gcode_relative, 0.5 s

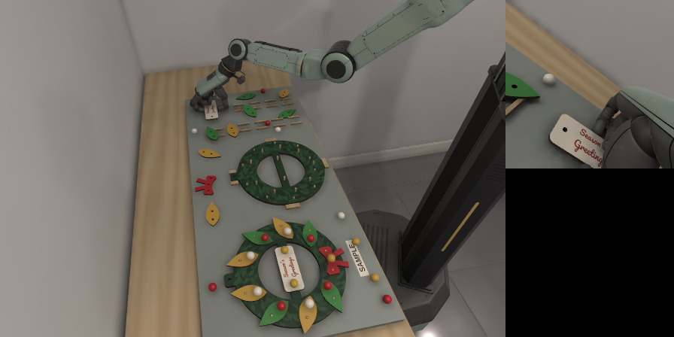R 794 -33 876, 3 1 -100, 91 42 3, 28, tips 22 23 129, 22 89 130, 8 52 90, -14 49 80. Base. Camera 310 901 1636, 23 -65 -72, -95 -30 -3

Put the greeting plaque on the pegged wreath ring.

G91 G1 X0.1 Y0.0 Z-0.6 A0.0 B0.0 C0.0 S22.3
M100 (thumb) 0.0 4.9 -1.4
M100 (index) 0.1 -3.9 0.4
